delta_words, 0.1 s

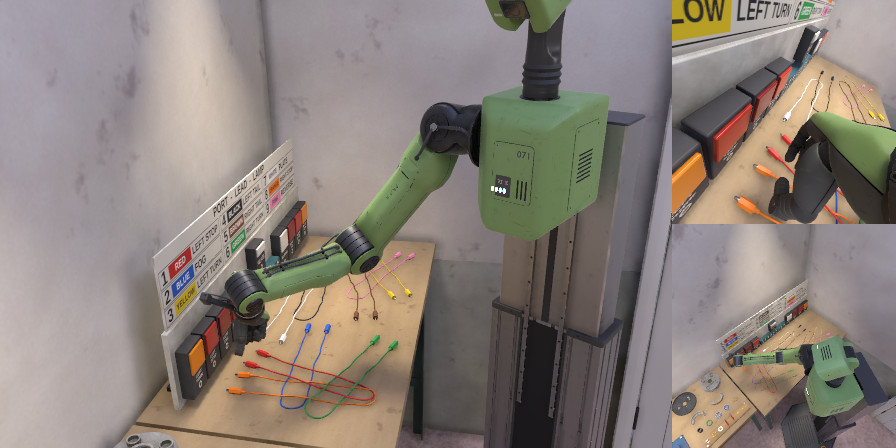R -241 778 1151, -20 98 -8, 16 11 98, 12, tips 17 27 106, 17 66 108, 6 43 75, -10 40 66. Base. Camera 877, -2 39 92, 100 4 0

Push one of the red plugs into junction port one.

R right 23 down 26 away 47 tipaway 5 cw 10 tipleft 2 open 1t500500500i500500500m500500500r500500500 B500500500
